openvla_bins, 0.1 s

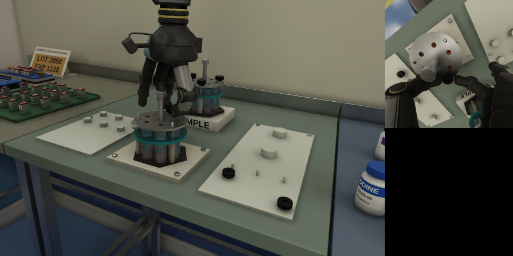R -46 -39 632, -5 93 37, -48 -35 81, 23, tips 0 -26 158, 30 97 175, 0 21 160, -30 97 176. Camera 295, 4 -93 -37

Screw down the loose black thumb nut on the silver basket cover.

128 128 128 130 89 112 44 128 127 128 128 128 128 128 128 128 128 128 128
